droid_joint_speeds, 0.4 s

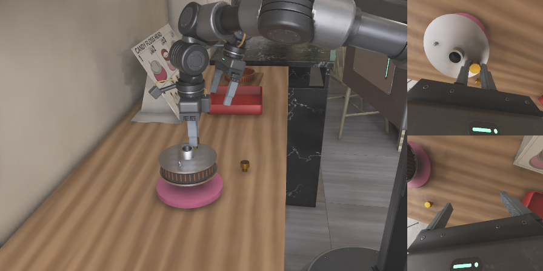R joints 115 25 -108 120 -69 -3 -10, 522 -144 147, 33 9 -94, 25 -97 0, 110. L joints 110 2 -118 68 -72 29 -33, 614 87 123, 0 0 -100, -15 -99 0, 25. Torso joints 705. Base. Camera 629 941 562, -4 -89 -45, -100 7 -5

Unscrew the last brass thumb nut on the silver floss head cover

[0.00, 0.00, 0.00, 0.00, 0.00, 0.00, 0.00, 0.00, 0.01, -0.01, -0.02, 0.00, 0.02, 0.02, 2.27, 1.00, 0.000, 0.000, 0.000, 0.000]
